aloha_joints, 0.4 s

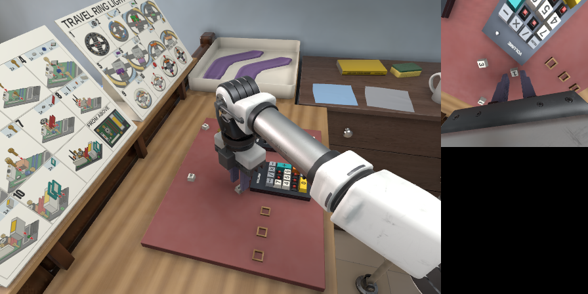R joints -66 103 84 108 76 92 81, 700 84 924, -1 0 -100, -83 56 1, 24. Torso joints 567. Camera 606 467 1387, 25 -70 -67, -96 -28 -6
[-1.147, 1.797, 1.471, 1.889, 1.323, 1.600, 1.407, 0.22, 0.567]

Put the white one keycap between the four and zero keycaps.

[-1.149, 1.782, 1.491, 1.901, 1.345, 1.582, 1.394, 0.22, 0.567]
